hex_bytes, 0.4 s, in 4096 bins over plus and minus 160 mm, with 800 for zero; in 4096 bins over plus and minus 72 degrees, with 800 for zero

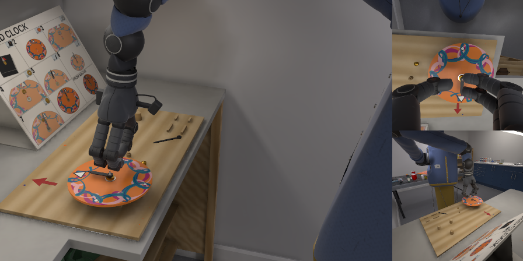R -154 535 823, -10 99 -5, -27 -7 -96, 17, tips 0 -21 158, 15 19 160, -15 19 160. Base. Camera 631, 2 49 87, 100 -3 0

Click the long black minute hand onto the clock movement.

8B738F78685B66465EE1B800800800800800800800800800800800800
